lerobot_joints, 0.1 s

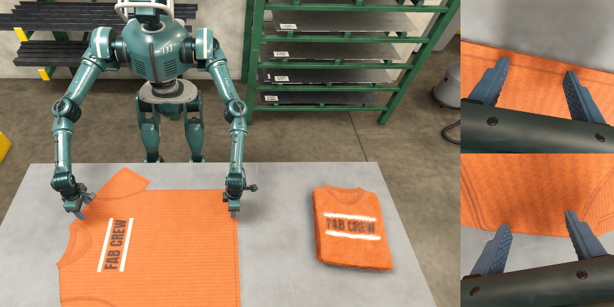R joints 66 26 -75 39 74 -75 -77, 607 -300 832, 2 1 -100, 100 -1 2, 64. L joints 66 24 -75 31 75 -73 -84, 605 327 818, 0 0 -100, 100 0 0, 64. Torso joints 455. Base. Camera 1212 263 1974, -62 4 -79, 3 100 3
{"right_j1.pos": 66.2, "right_j2.pos": 25.7, "right_j3.pos": -75.3, "right_j4.pos": 38.9, "right_j5.pos": 73.5, "right_j6.pos": -74.5, "right_j7.pos": -76.9, "right_grip.pos": 58, "left_j1.pos": 65.9, "left_j2.pos": 24.2, "left_j3.pos": -75.1, "left_j4.pos": 31.0, "left_j5.pos": 74.7, "left_j6.pos": -73.5, "left_j7.pos": -84.2, "left_grip.pos": 59, "t1.pos": 455.3, "forward.pos": 0.0, "left.pos": 0.0, "turn_left.pos": 0.0}

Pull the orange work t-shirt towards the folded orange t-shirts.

{"right_j1.pos": 65.9, "right_j2.pos": 25.0, "right_j3.pos": -75.2, "right_j4.pos": 37.5, "right_j5.pos": 73.5, "right_j6.pos": -73.9, "right_j7.pos": -77.5, "right_grip.pos": 58, "left_j1.pos": 65.4, "left_j2.pos": 24.1, "left_j3.pos": -75.1, "left_j4.pos": 30.9, "left_j5.pos": 74.6, "left_j6.pos": -73.0, "left_j7.pos": -84.2, "left_grip.pos": 59, "t1.pos": 455.2, "forward.pos": -0.1, "left.pos": 0.1, "turn_left.pos": 0.0}
